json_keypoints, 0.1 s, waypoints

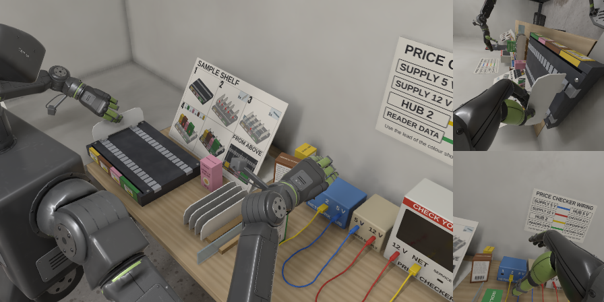R 482 -368 263, 64 26 -73, 76 -35 54, 96, tips 15 -12 123, 21 106 124, 4 106 125, -13 107 122, -28 104 102. L 528 362 113, 68 -19 -70, 22 97 -5, 0, tips 15 -40 124, 24 -53 125, 7 -53 125, -10 -43 56, -22 -42 51. Base. Camera -190 -676 887, 63 49 -61, 62 -79 0
{"right": {"points": [405.7, -399.7, 349.8, 437.8, -347.8, 231.3, 526.3, -388.8, 294.0], "thumb": [15.0, -12.0, 123.1], "index": [21.1, 105.7, 124.2], "middle": [4.0, 106.2, 125.3], "ring": [-12.5, 106.7, 121.6], "little": [-28.2, 104.4, 102.2]}, "left": {"points": [445.9, 385.1, 197.1, 530.2, 372.0, 112.0, 525.8, 352.5, 113.1], "thumb": [15.1, -39.7, 124.4], "index": [23.6, -52.9, 125.0], "middle": [6.8, -52.9, 125.0], "ring": [-10.0, -42.9, 56.2], "little": [-21.9, -42.0, 51.3]}, "base": [0.0, 0.0, 0.000]}

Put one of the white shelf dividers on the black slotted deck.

{"right": {"points": [405.5, -399.9, 349.7, 437.7, -347.9, 231.2, 526.2, -389.0, 294.0], "thumb": [14.9, -11.9, 123.1], "ring": [-12.6, 106.7, 121.6]}, "left": {"points": [443.5, 385.1, 188.2, 528.2, 372.1, 103.5, 523.8, 352.7, 104.5], "thumb": [16.0, -52.8, 119.9], "index": [22.2, -47.2, 122.9], "middle": [5.8, -45.2, 121.1], "ring": [-10.1, -43.1, 56.1], "little": [-21.3, -41.3, 52.0]}, "base": [0.2, -0.4, 0.000]}
